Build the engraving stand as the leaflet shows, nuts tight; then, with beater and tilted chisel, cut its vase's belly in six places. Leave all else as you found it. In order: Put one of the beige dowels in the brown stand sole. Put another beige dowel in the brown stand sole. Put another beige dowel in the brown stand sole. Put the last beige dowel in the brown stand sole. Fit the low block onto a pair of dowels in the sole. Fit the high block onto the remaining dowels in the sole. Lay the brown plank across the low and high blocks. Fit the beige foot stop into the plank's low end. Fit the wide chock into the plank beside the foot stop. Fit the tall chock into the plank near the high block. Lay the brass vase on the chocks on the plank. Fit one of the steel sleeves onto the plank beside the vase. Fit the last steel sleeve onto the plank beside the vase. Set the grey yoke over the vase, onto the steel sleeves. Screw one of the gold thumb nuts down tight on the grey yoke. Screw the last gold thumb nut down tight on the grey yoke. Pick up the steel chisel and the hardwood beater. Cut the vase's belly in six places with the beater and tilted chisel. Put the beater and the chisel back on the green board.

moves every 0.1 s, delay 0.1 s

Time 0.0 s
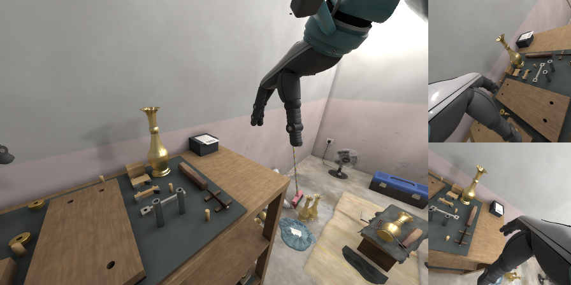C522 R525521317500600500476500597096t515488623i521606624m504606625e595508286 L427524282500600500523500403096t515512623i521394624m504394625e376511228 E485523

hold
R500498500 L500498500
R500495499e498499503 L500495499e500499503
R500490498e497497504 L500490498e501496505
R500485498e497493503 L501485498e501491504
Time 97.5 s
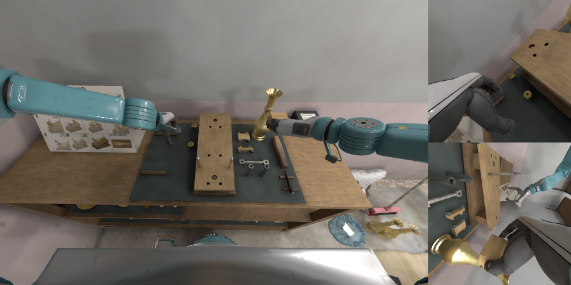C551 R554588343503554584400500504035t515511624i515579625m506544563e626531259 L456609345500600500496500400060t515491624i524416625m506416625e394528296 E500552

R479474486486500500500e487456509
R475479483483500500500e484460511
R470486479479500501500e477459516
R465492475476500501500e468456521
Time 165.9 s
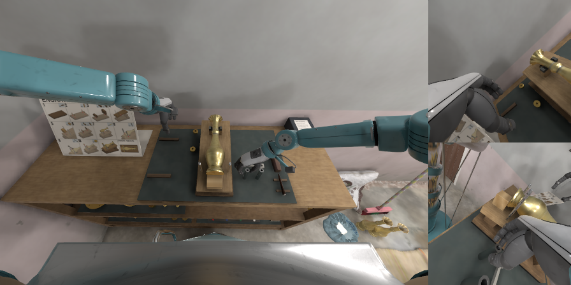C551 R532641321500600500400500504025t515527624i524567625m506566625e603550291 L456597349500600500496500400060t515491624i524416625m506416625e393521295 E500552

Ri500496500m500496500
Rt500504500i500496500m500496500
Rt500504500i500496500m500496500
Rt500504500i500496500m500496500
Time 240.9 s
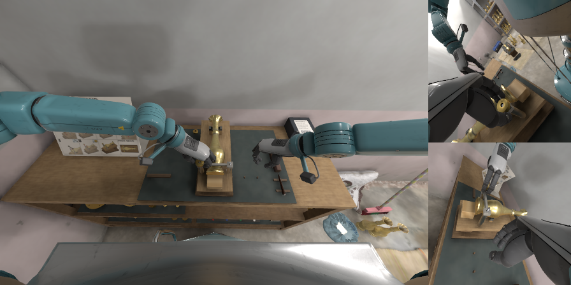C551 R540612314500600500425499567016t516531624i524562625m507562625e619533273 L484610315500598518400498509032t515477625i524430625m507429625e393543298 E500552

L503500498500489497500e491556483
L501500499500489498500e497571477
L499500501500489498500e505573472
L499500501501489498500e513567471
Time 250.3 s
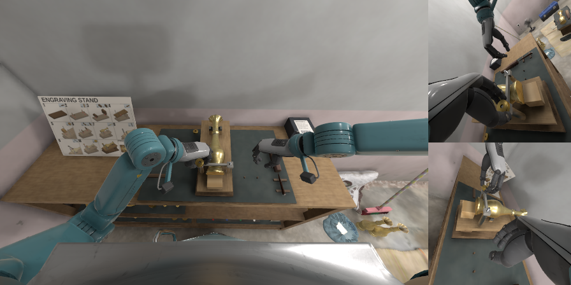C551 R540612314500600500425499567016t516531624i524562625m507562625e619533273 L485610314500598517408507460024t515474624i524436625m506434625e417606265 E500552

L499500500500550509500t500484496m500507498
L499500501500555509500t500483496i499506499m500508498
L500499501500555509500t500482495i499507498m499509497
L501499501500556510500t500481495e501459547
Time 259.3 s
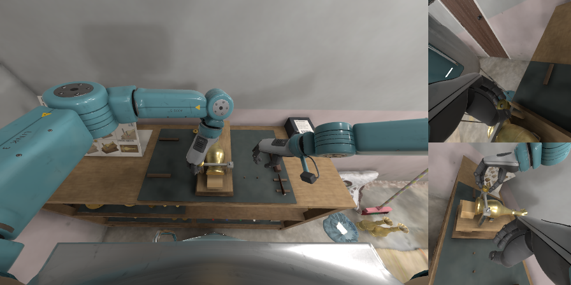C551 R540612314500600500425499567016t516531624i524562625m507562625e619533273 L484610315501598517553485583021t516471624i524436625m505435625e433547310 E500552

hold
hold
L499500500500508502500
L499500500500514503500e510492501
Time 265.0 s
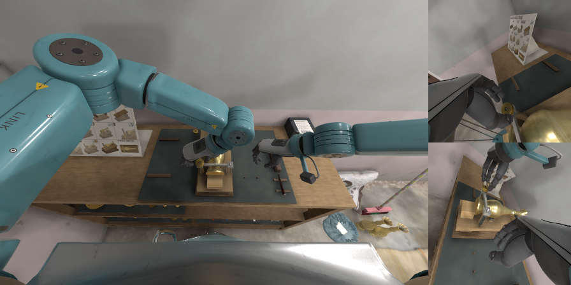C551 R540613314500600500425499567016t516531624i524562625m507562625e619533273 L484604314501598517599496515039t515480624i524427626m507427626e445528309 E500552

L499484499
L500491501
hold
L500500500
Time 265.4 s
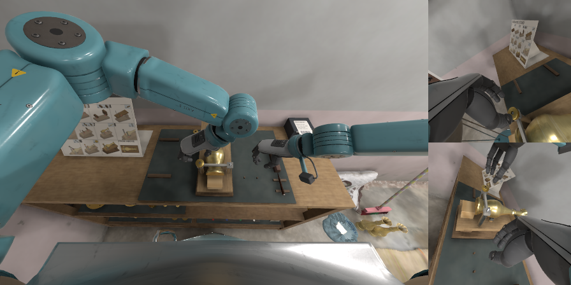C551 R540613314500600500425499567016t516531624i524562625m507562625e619533273 L484598314501599517599496515039t515480624i524427626m507427626e445526309 E500552

hold
hold
L500501499500500499500
L502503495498498497500
L503505490495495494500e494503502
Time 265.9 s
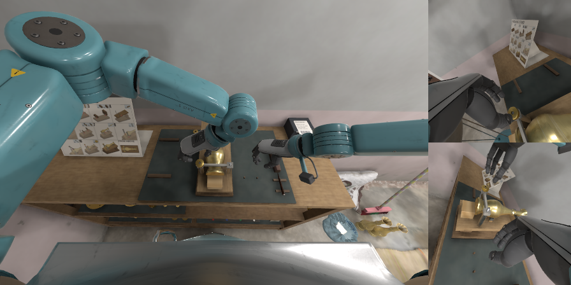C551 R540613314500600500425499567016t516531624i524562625m507562625e619533273 L485599313503599516599495516039t515480624i524427626m507427626e444526309 E500552

L505507486492493491500e490502502
L508509481490490488500e485505502
L511508475487487485500e481508502
L515505471484483482500e479507501
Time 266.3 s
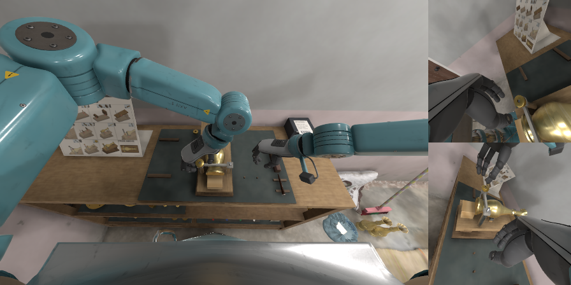C551 R540613314500600500425499567016t516531624i524562625m507562625e619533273 L488602304518598503593482531039t515480624i524427626m507427626e438528310 E500552

L519501469482479480500e475508501
L523496467480476479500e472512500
L526488468478472478500e469515499
L530477473476467477500e465512496
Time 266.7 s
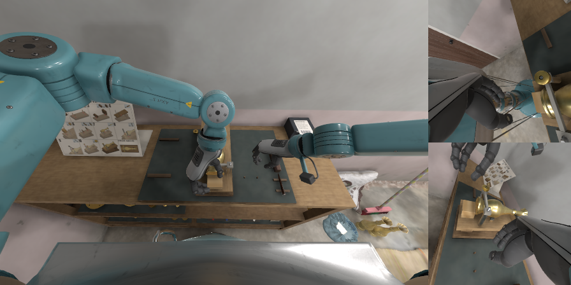C551 R540612314499600501425499567016t516531624i524562625m507562625e619533273 L499599290548587488569472567039t515480624i524427626m507427626e427532310 E500552

L531469479473464477500e464516494
L530459489471461478500e462516491
L527454501468458480500e459518488
L522450515466455482500e459518485
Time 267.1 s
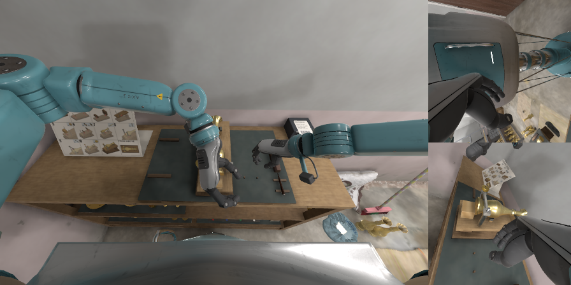C551 R540613314500600500425499567016t516531624i524562625m507562625e619533273 L511585284574566491521490597039t515480624i524427626m507427626e416537308 E500552

L513449529464454483500e460516482
L503452541462453485500e458518478
L492458552461453486500e462517476
L483466560463454487500e465516475
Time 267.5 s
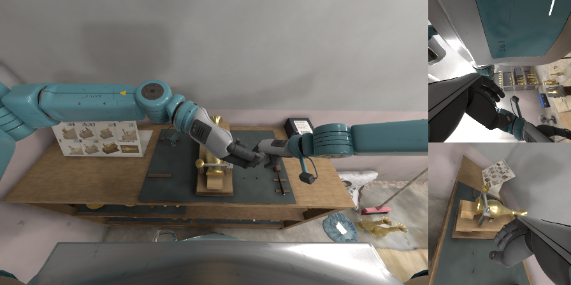C551 R540613314499600500425499567016t516531624i524562625m507562625e619533273 L515562302585550519454549574039t515480624i524427626m507427626e395544299 E500552

L476475565467455488500e472516477
L472484565472458491500
L468494562477461495500
L465502557480463499500e490515488
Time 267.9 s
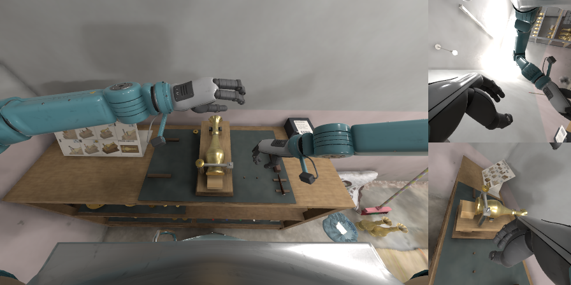C551 R540613314500600500425499567016t516531624i524562625m507562625e619533273 L504555330570555546435575511039t515480624i524427626m507427626e385548291 E500552

L462512547481467504500e493517490
L460522534480472508500e494515491
L459527522479477511500e494512491
L460530511478481512500e496510492
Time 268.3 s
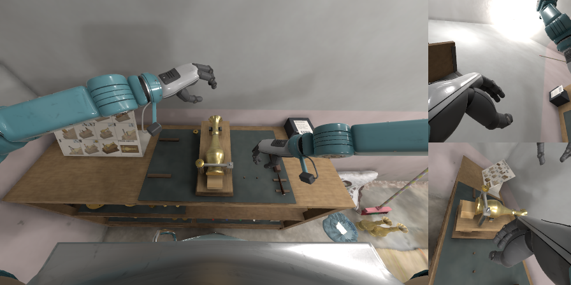C551 R540613314500600500425499567016t516531624i524562625m507562625e619533273 L486563346542575551433564462039t515480624i524427626m507426626e382554287 E500552

L463531500478486513500e496509492
L466530491479490514500e496508493
L470527485480494513500e496506494
L474524481481497512500e497505495
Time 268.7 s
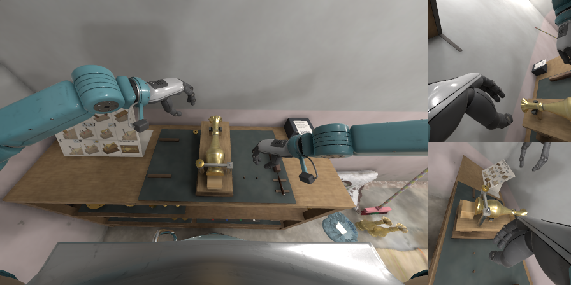C551 R540613314500600500425499567016t516531624i524562625m507562625e619533273 L471577343519594529431534436039t515480624i524427626m507426626e380557284 E500552

L477519479483499511500e497504495
L480515480485500510500e498504496
L483512481487501508500e499503497
L487508484490502506500e498502497
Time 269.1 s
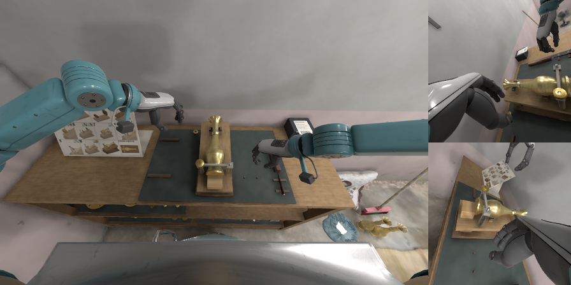C551 R540613314500600500425499567016t516531624i524562625m507562625e619533273 L461584333505600508428509431039t515480624i524427626m507426626e379559282 E500552

L491505488493502504500e499502498
L494503492495501503500
hold
hold
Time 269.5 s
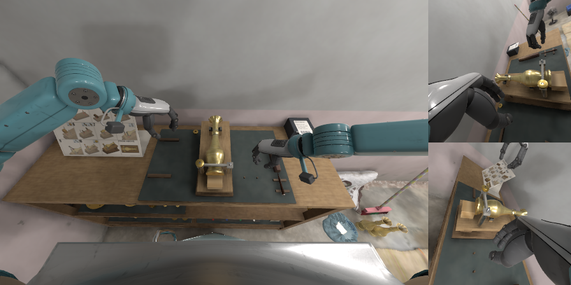C551 R540613314500600500425499567016t516531624i524562625m507562625e619533273 L458586329500600500427501432039t515480624i524427626m507426626e379559281 E500552

L500500500
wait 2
L500499500
R500499500e501502499 Le501503503
Re502505498
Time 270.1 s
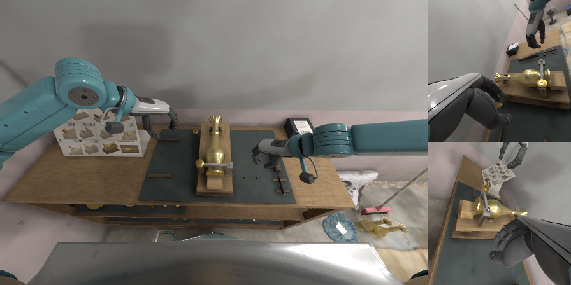C551 R540612314500600501425499567016t516531624i524562625m507562625e619533273 L458585329500600500427500432039t515480624i524427626m507426626e379559281 E500552

Re502506497 Le501508506
Re502507497 Le502509507
Re503509497 L500499500e502511508
Re503510496 L500499500e502511509
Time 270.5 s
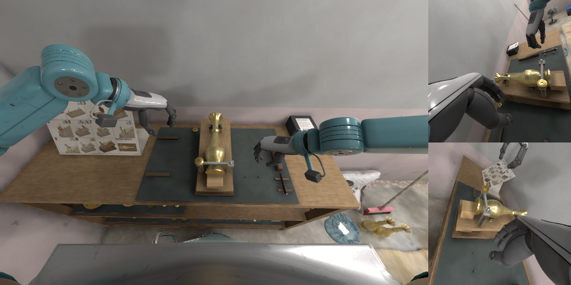C551 R540606312500600501425499567016t516531624i524562625m507562625e620530270 L458578328500600500427500432039t515480624i524427626m507426626e379557282 E500552

Re503511496 Le502511509
Re503511497 L500500500e502510509
R500500500e502509498 Le502509508
Re503508497 L500501500
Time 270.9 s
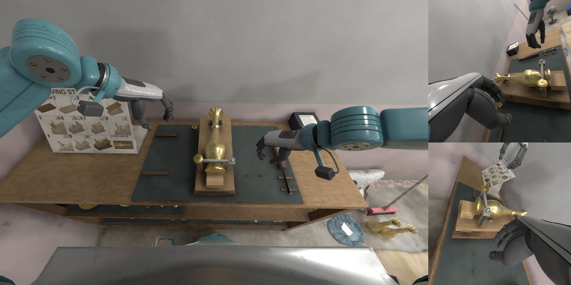C551 R540598310500600500425499567016t516531624i524562625m507562625e622526266 L458570325500600500427500432039t515480624i524427626m507426626e380553284 E500552

R500501500
hold
hold
hold
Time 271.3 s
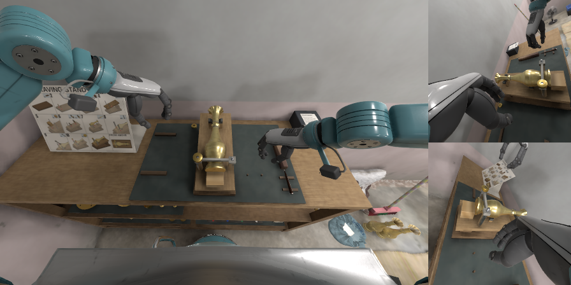C551 R540596310500600500425499567016t516531624i524562625m507562625e622526265 L458569325500600500427500432039t515480624i524427626m507426626e380553284 E500552

hold
hold
R511500500e509509487 L502506507500498500500t500502500i500498500m500498500
R523500500e514517475 L503514515500496500500t500503500i500497500m500497500
R537500500e520524461 L505522524500495500500
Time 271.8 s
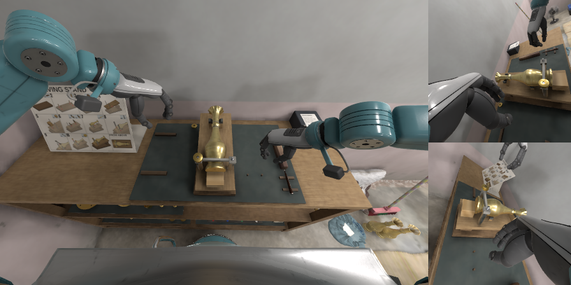C551 R545596310500600500425499567016t516531624i524562625m507562625e625529260 L459572328500600500429500430042t515481624i524425626m507425626e381554285 E500552

R546500500e518527452 L506527532500493500500
R548500499 L507530536500492500500
R543501499499500499500 L507533537500491500500
R533500500 L507533538501491500500
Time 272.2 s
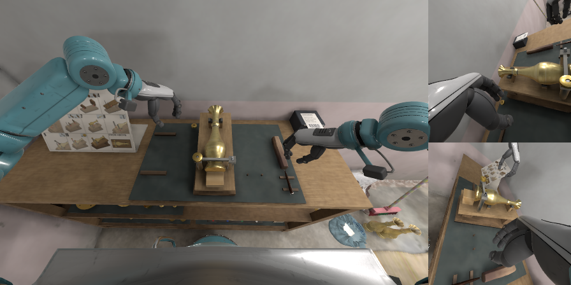C551 R564596309499600500426499567016t516531624i524562625m507562625e631538241 L462583342500600499437500422044t515483624i524424626m507424626e387560289 E500552

R523500500 L507534538501491501500
R512500500 L507534538501491501500
L507534538501491500500
L507534538501491500500
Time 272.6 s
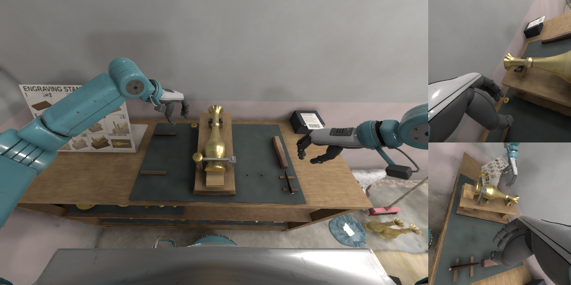C551 R570596308500600500426500567016t516531624i524562625m507562625e631540236 L465598358500600499448499415044t515483624i524424626m507424626e397566294 E500552

L507533539501491500500
L507533539501491500500
L507533538501491500500
L507533538501491500500
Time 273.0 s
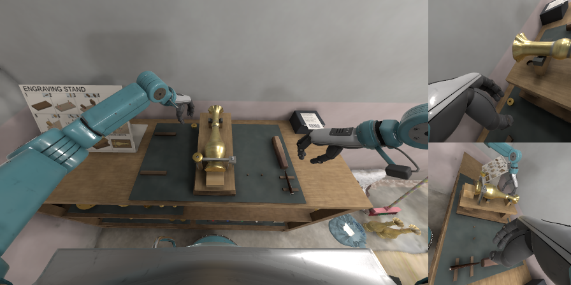C551 R570596308500600500426500567016t516531624i524562625m507562625e631540236 L468612374500600499459499409044t515483624i524424626m507424626e410570299 E500552

L507533538501491500500
L506532532501492500500
L505531525501494500500
L503526515501496500500
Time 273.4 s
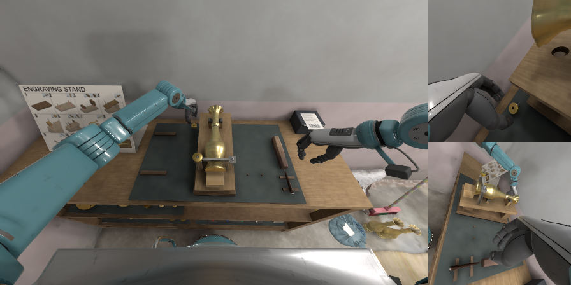C551 R570596308500600500426500567016t516531624i524562625m507562625e631540236 L471626387500600498469498405044t515483624i524424626m507424626e428570303 E500552

L501519507
L500511502
hold
hold
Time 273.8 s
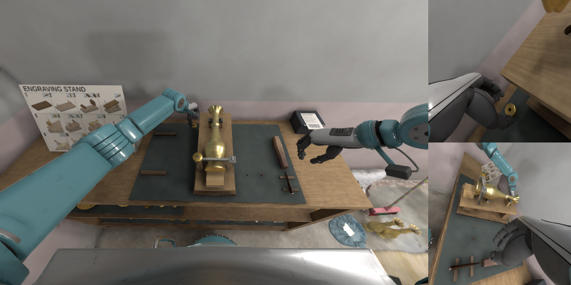C551 R570596308500600500426500567016t516531624i524562625m507562625e631540237 L472631389500600499471499404044t515483624i524424626m507424626e432571303 E500552

hold
L499500500
hold
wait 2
L500508500501500500500
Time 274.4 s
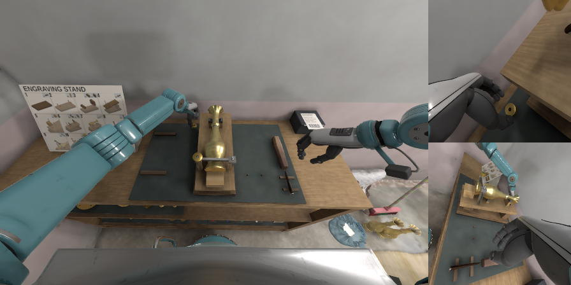C551 R570596308500600500426500567016t516531624i524562625m507562625e631540236 L472631389500600499471499404044t515483624i524424626m507424626e432571303 E500552

L500516500
L500520499
L500517499
L499510499
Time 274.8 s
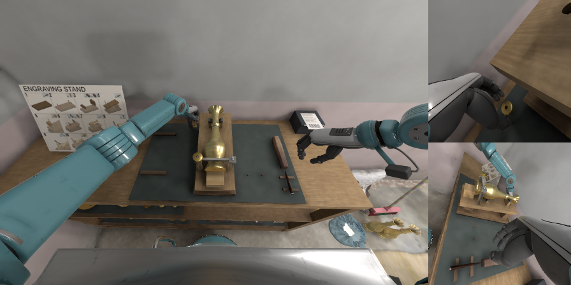C551 R570596308500600500426500567016t516531624i524562625m507562625e631540236 L471637389500600500471500404044t515483624i524424626m507424626e435573302 E500552

hold
hold
Lt500497500i500503500m500504500
Lt500494500i500506500m500506500
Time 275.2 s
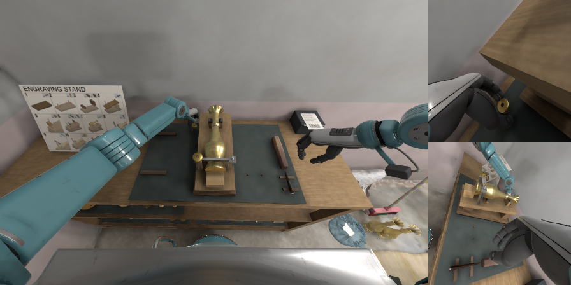C551 R570596308500600500426500567016t516531624i524562625m507562625e631540237 L471639389500600500471500404043t515482624i524424626m507424626e435573302 E500552

Lm500506500
Lt500496500i500506500m500506500
Lt500496500i500506500m500506500
Li500506500m500506500
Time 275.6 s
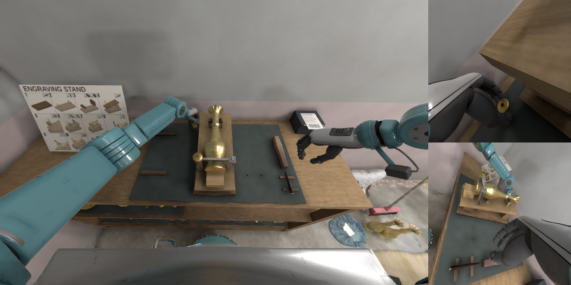C551 R570596308500600500426500567016t516531624i524562625m507562625e631540237 L471639389500600500471500404031t515477624i524431626m507431626e435573302 E500552

Lt500496500i500506500m500506500
Lt500496500i500501499m500506499
Lt500497499i500503499m500502499
Lt501491498i499505499m500504498
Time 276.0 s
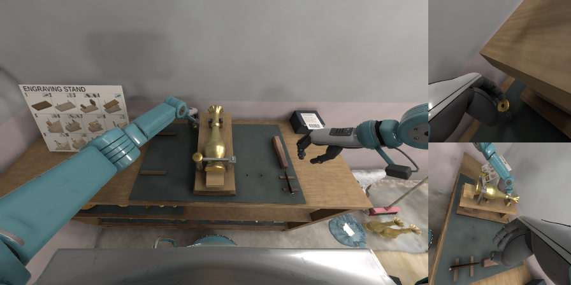C551 R570596308500600500426500567016t516531624i524562625m507562625e631540237 L471639389500600500471500404025t515475625i524435625m507436626e435573302 E500552

Lt501485496i499508498m499506497
Lt501484496m499507497
Lt501483496i499509498m499508497
Lt501484496m500508497
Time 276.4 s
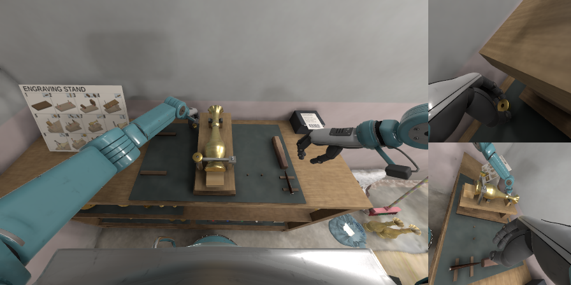C551 R570596308500600500426500567016t516531624i524562625m507562625e631540237 L471639389500600500471500404023t515474624i524436625m506437625e435573302 E500552

hold
hold
L501489500e492495501
L502477498e483494501
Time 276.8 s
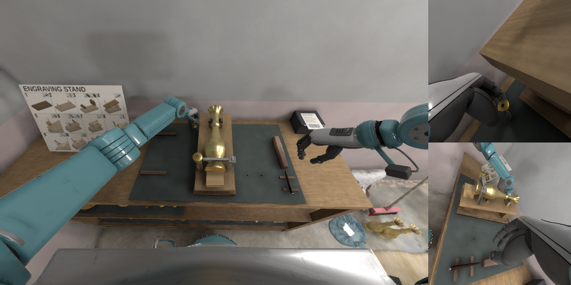C551 R570596308500600500426500567016t516531624i524562625m507562625e631540236 L471638389500600500471500404023t515474624i524436626m506437625e434573302 E500552

L503464494501500500500e475494500
L505457489501501500500
L507451485
L508449483500502500500
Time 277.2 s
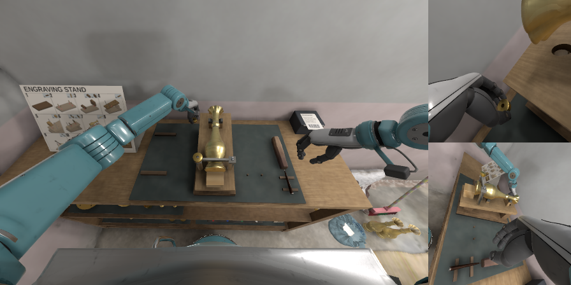C551 R570596309500600500426500567016t516531624i524562625m507562625e631540237 L474621385500600502470502405023t515474624i524436626m506437625e423570302 E500552

L509448483
R500500500 L509448482500502500500
L509447482501502500500e489480505
L510448481
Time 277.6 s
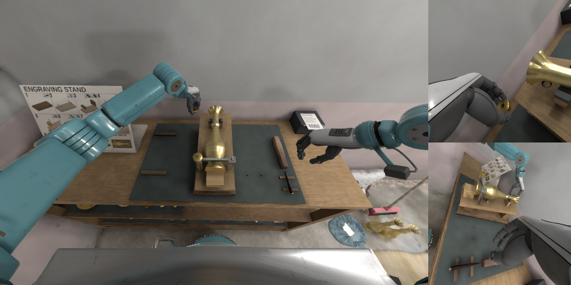C551 R570596309500600500426500567016t516531624i524562625m507562625e631540237 L477599377500600503467503405023t515474624i524436626m506437625e417564303 E500552

L512450479500502500500
L514453475500503500500
L517460467501503500500
L520470460502504500500
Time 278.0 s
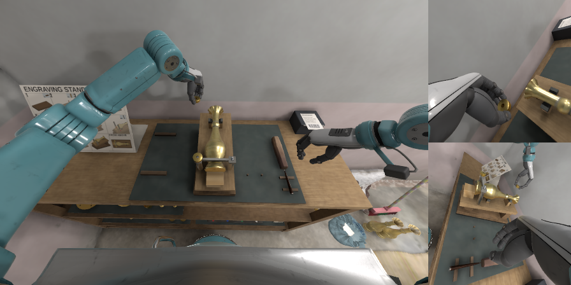C551 R570596309500600500426500567016t516531624i524562625m507562625e631540237 L483579366500600505464505407022t515474624i524436626m506437625e415558305 E500552

L523482455502505501500
L525491452501505501500e503500501
L526497450501505500500e507501502
L526500450502504500500
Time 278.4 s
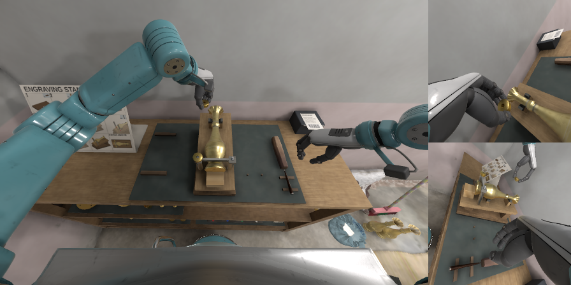C551 R570596309500600500426500567016t516531624i524562625m507562625e631540237 L492574346500600509458508410022t515474624i524436626m506437625e416557305 E500552

L526502450502505500500t503484496i498509497
L527505450502505500500
L526508451501505500500
L525511452501505500500e523500503
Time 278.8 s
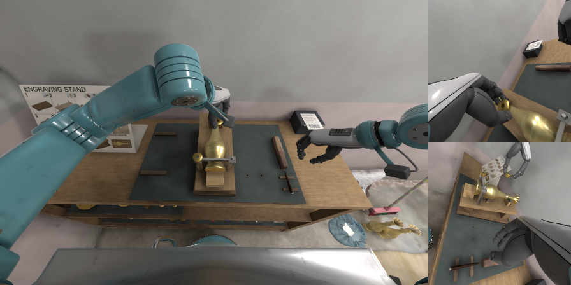C551 R570596309500600500426500567016t516531624i524562625m507562625e631540237 L501575327501599512453511413023t516474624i524436626m506437625e421559306 E500552

L523514455502504500500e518486506
L520516461502504500500t501483496m500506498e516478507
L513519475e510484505
L507519490e504496501
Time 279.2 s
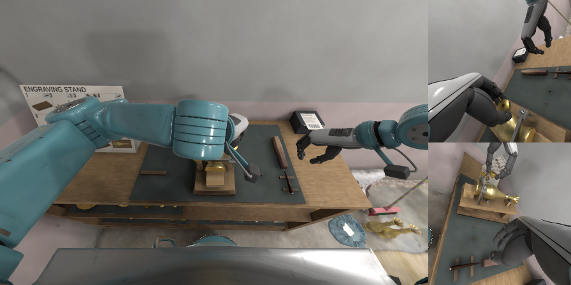C551 R570596309500600500426500567016t516531624i524562625m507562625e631540237 L510582309502599515448514416023t516474624i524436626m506437625e429556308 E500552

L502512498
hold
hold
L500500500
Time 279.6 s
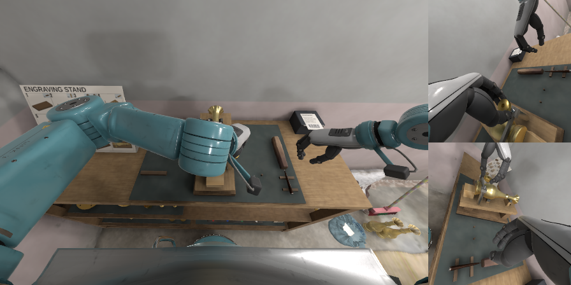C551 R570596309500600500426500567016t516531624i524562625m507562625e631540237 L511586308502599514447513416023t516474624i524436626m507437626e430555308 E500552

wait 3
R500501500 L500500500
Re500496501 L500501500e500497499
Re500491501 Le499494497
Re499486502 Le497492495
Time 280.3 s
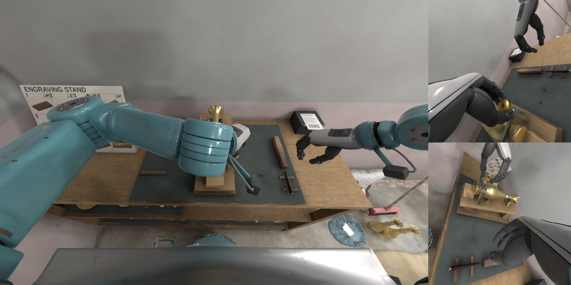C551 R570597309500600500426500567016t516531624i524562625m507562625e631540237 L511587308502599514447513416023t516474624i524436626m507437626e430555308 E500552

Re499483503 Le497492494
R500501500e499481504 Le497491493
Re499480505 Le497490493
Re499480505 L500500500e497490493
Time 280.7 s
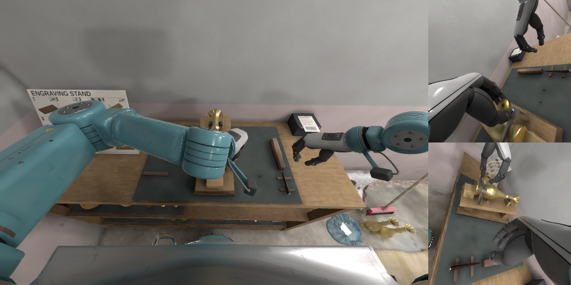C551 R570603311500600500426500567016t516531624i524562625m507562625e631540240 L511593310501599514447513416023t516474625i524436626m507437626e429558307 E500552

R500500500e499483505 Le497490494
Re499486504 Le498492495
R500499500e499490502 L500499500e499494497
Re500495501 Le500497498
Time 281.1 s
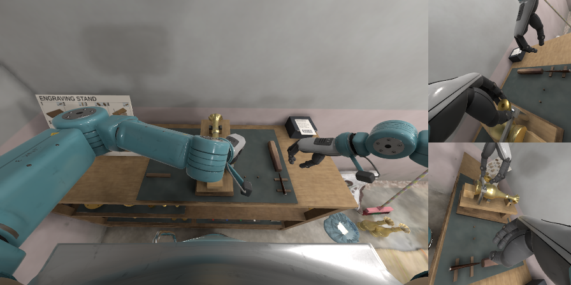C551 R570611313500600499426500567016t516531624i524562625m507562625e630539245 L511601312501599514447513416023t516474625i524436626m507437626e427561307 E500552

hold
hold
hold
L500500500
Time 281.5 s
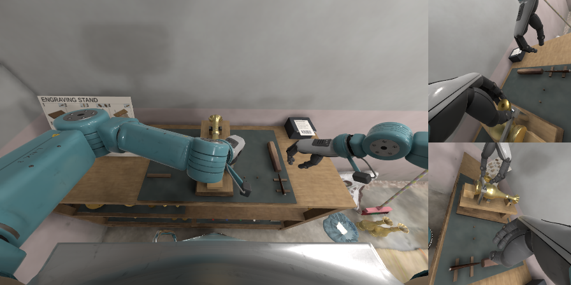C551 R570612313500600500426500567016t516531624i524562625m507562625e630540245 L511602312502599514447513416023t516474625i524436626m507437626e427562307 E500552

L500502501t500484495
L500505501
L500506502
L500506502
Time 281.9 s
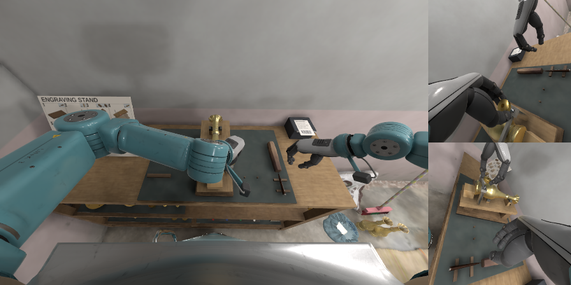C551 R570612313500600500426500567016t516531624i524562625m507562625e630540245 L511604313502599514447513416023t515474624i524436626m507437626e427563306 E500552

L499506501499500500500
L499506501
L500504501
L500503501
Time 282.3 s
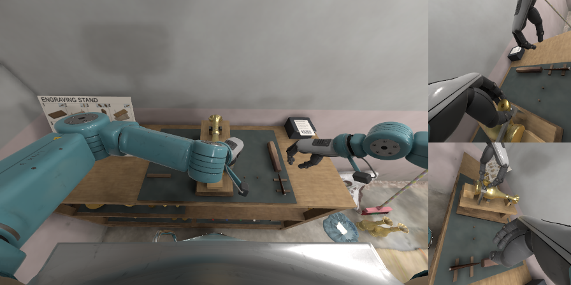C551 R570612313500600500426500567016t516531624i524562625m507562625e630540245 L511606313501599513447512416023t515474624i524436626m507437626e426564306 E500552

L500503501
L500505501
L500507501
L500507501
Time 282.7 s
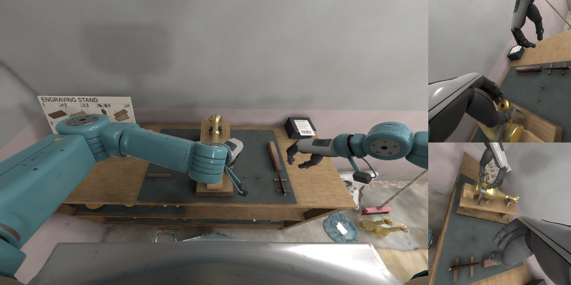C551 R570612313500600500426500567016t516531624i524562625m507562625e630540245 L511608314501599513447512416023t515474624i524436626m507437626e426565305 E500552

L500505501
hold
Lt502484496
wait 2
L500500500500512502500
